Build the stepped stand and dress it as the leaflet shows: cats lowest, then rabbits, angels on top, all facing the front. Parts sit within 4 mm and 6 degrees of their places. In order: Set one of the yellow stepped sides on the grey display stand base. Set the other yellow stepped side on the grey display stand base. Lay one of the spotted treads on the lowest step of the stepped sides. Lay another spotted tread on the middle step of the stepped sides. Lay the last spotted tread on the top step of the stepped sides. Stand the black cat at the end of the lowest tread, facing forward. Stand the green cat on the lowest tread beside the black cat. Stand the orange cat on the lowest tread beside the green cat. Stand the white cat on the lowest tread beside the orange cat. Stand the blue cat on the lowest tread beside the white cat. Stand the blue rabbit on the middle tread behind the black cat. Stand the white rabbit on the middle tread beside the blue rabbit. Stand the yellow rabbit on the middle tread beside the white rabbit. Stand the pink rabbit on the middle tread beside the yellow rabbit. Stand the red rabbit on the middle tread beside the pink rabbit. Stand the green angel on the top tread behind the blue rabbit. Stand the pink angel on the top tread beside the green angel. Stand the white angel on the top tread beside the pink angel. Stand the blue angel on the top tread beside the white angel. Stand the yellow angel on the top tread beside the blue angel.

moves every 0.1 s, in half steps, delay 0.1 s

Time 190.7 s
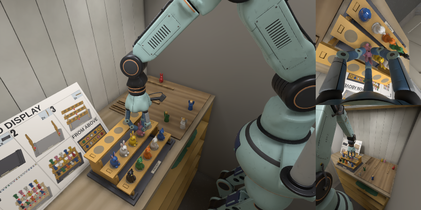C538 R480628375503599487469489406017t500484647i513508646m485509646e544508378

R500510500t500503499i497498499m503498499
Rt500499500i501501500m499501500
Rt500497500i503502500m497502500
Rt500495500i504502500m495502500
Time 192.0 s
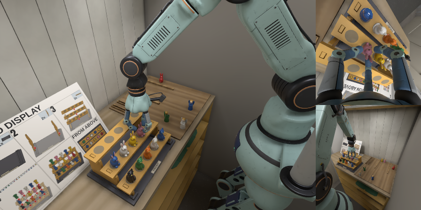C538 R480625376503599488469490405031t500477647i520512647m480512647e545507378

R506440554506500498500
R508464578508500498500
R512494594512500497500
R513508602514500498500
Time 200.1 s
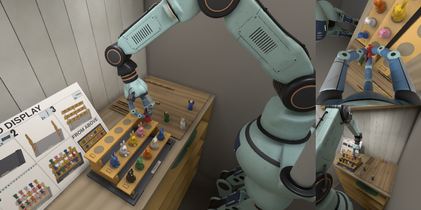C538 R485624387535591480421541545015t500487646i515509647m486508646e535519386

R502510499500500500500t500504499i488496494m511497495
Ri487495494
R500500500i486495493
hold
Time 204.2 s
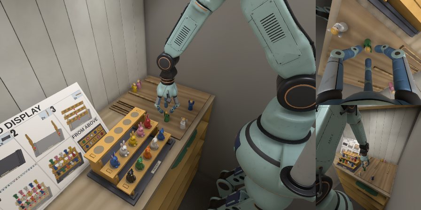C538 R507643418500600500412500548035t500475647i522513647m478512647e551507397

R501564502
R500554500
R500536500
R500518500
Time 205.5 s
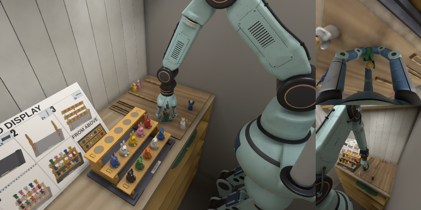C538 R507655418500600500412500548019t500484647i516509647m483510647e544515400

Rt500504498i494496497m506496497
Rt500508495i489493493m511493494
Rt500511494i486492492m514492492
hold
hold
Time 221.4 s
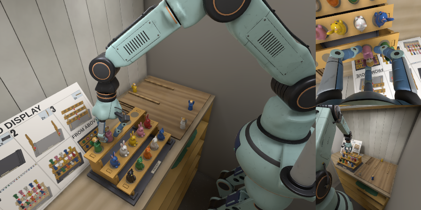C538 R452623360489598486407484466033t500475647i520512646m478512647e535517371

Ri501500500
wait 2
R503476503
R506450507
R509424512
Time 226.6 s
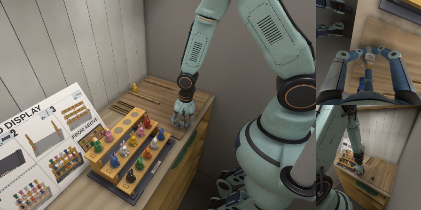C538 R526655406500600500427500568017t500486646i515509646m485509646e550508396

hold
R500476500i490495495
R499450498500498500500t500508496m510493495
R493422496500494500500
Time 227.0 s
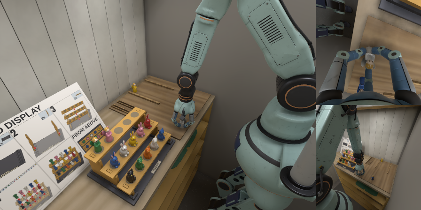C538 R526651406500600500427500568017t500486646i515509646m485509646e554504394

R483406492500488500500t500509496m511493494
R469402483500478500500i489494495m512493494
R454410475500468500500t500510495i487493493m513492493
R437424467499458498500
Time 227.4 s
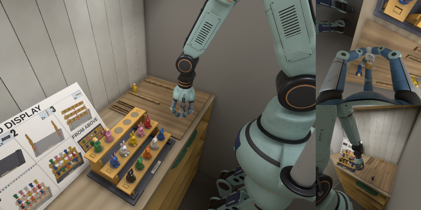C538 R521631403500600500419499558017t500486646i515509646m485509646e567494385

R424434462499448498500
R417448460500444500500
R412454457500440500500
R412458455498438501500
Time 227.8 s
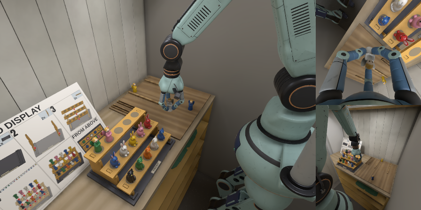C538 R505618395500600501403500523016t500486646i515509646m485509646e565494381

R409458454498440501500
R412460455500440500500
R412460455500440500500
R412460455498440501500
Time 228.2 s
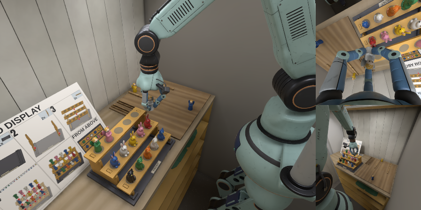C538 R485609385501600501403501476016t500486646i515509646m485509646e557499377

R412466455498440501500
R412486457501440502500
R416514458501442502500
R436552467499456502500
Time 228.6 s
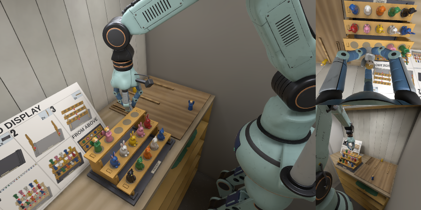C538 R466604376501600501423501436016t500486646i515509646m485509646e544508374

R459580480498472501500
R481578492500486500500
R493558498501496502500
R500530500
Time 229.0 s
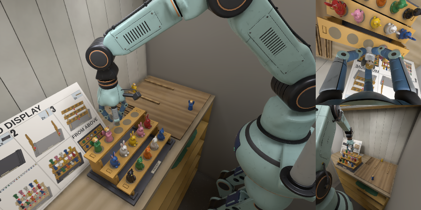C538 R458617372501600500436501423016t500486646i515509646m485509646e536515372

R502510499
hold
hold
R505508503498502499500
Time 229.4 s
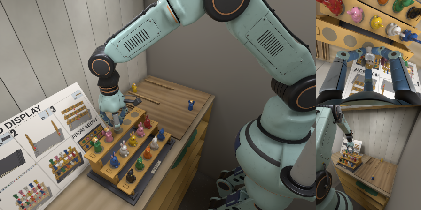C538 R458621372500600500436500423016t500486646i515509646m485509646e535517372

R507516504
R505518505498502499500
R503516503t500508497i491495496m510494495
R501510502t500503499i497498499m504498499
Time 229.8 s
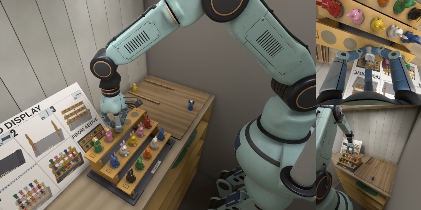C538 R459624372501600498435500424016t500486646i515509646m485509646e534518373

Rt500499500i501501500m499501500
Rt500497500i503502500m497502500
Rt500495500i504502500m496502500
Rt500490500i507504500m493504500
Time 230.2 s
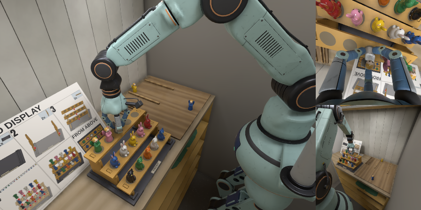C538 R459625372501600498435499424023t500483646i518510646m483510646e534518373

Rm495503500
Ri503502500m497501500
Rm499500500
hold
hold
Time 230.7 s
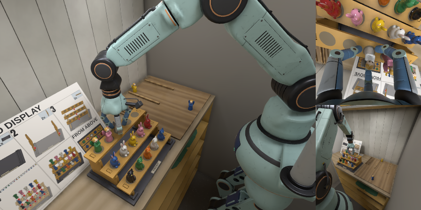C538 R459625372501600498435500424036t500474646i522513646m478513646e534518373

R500476500
R500450500
R500424500
R503410505
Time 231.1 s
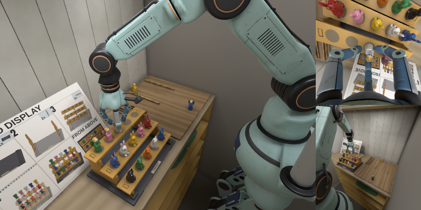C538 R459615373501600498435499424036t500474646i522513646m478513646e537514373

R520416520500510500500
R541440537499522498500
R559480553501530498500
R572516562502534499500
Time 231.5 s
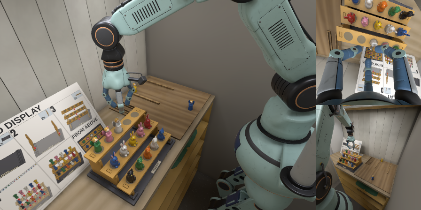C538 R467602380501600499425500434036t500474646i522513646m478513646e547505376

R577532564500536500500
R577534564500536500500
R575534565502536499500
R577534564501538498500
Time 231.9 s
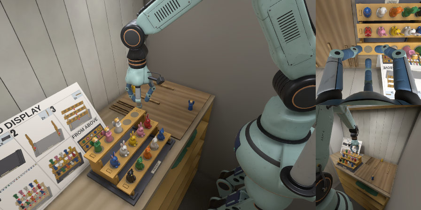C538 R482609392500600498412499453036t500474646i522513646m478513646e554500380

R577532564501538498500
R577532564502536499500
R577534564502536499500
R577534564502538499500
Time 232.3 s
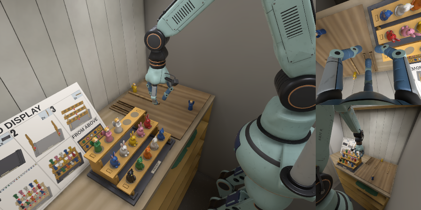C538 R499616406500600499402500480036t500474646i522513646m478513646e561497385

R575534565502538499500
R575532565501536498500
R577532564499536498500
R577534563500536500500
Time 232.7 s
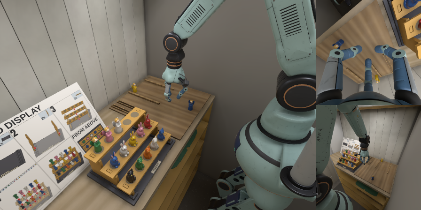C538 R516623420500600499400501508036t500474646i522513646m478513646e566496391

R577534563502536499500
R575532563502536499500
R575532565502538499500
R570532560502534499500
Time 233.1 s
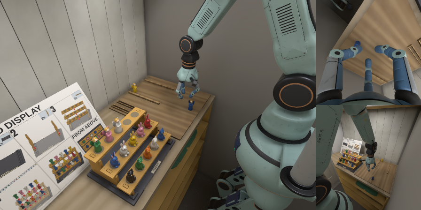C538 R532630434499600499406500535036t500474646i522513646m478513646e570497398

R548536541502524499500
R526538520501512498500
R508524508501504498500
hold
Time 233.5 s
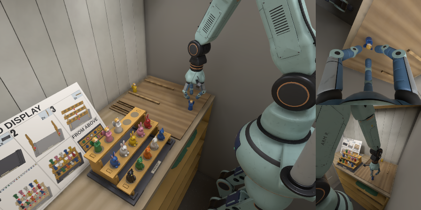C538 R541638442500600500413500549036t500474646i522513646m478513646e570500407

hold
hold
R497520497
R494542493500502500500
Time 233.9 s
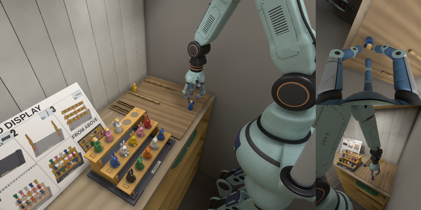C538 R541640442500600500413500549036t500474646i522513646m478513646e568501408

R495558495
R498564499
R500554500
R500536500
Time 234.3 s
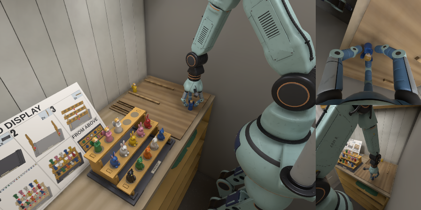C538 R541651441501600500413501550036t500474646i522513646m478513646e563507413

R500518500
hold
hold
Rt500505500i497498500m504498500
hold
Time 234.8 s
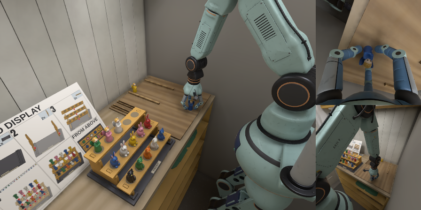C538 R541655441500600500413500550035t500474646i522513646m478513646e561511416

Rm504498500
Rt500505500i497498500m504498500
Rt500505500i497498500m504498500
Ri497498501m504498500
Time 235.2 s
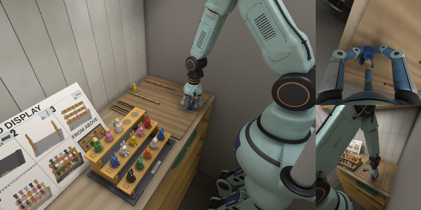C538 R541655441500600500413500550025t500481647i519511646m483510647e561511416

Rt500505500i497498501m504497500
Rt500505500i496498500m504497500
Rt500501499i498499499m502499499
Rt500504497i493496496m507496496
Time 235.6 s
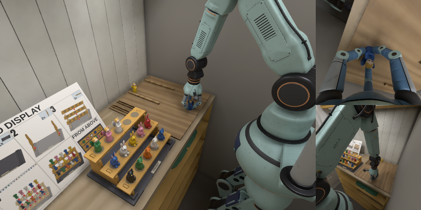C538 R541655441500600500413500550019t500484647i517510647m485509647e561510416

Rt500508495i488493493m512493493
Rt500511495i486492493m514492492
hold
Rm513493493
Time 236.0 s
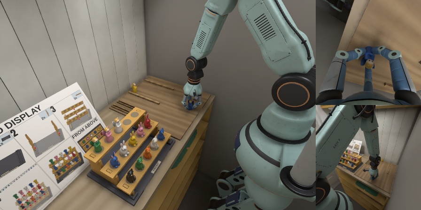C538 R541655441500600500413500550017t500485646i516509646m486508646e561511416

hold
hold
R497478497
R492454492500496500500
